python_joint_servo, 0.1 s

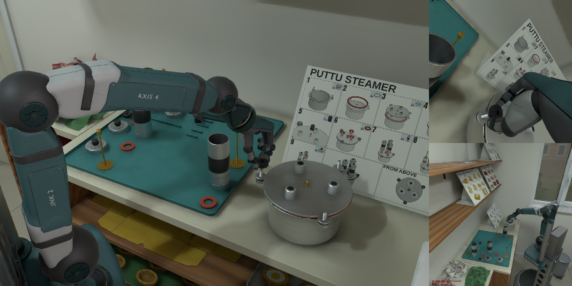R joints -5 -6 116 32 -17, 522 41 157, 5 -17 -98, 95 31 0, 13, tips 15 28 124, 15 67 126, 7 45 63. Torso joints 474. Base. Camera 60 -690 781, 35 75 -56, 90 -43 -2
arm.servo_j([-0.079, -0.104, 2.020, 0.559, -0.294])
arm.gripper.move(0.013)
arm.move_thumb(0.015, 0.028, 0.124)
arm.move_index(0.015, 0.067, 0.126)
arm.move_middle(0.007, 0.045, 0.063)
torso.move(0.474)
base.move(0.000, 0.000, 0.000)

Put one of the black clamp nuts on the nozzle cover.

arm.servo_j([-0.078, -0.105, 2.020, 0.560, -0.295])
arm.gripper.move(0.000)
arm.move_thumb(0.015, 0.032, 0.123)
arm.move_index(0.016, 0.061, 0.124)
arm.move_middle(0.007, 0.044, 0.066)
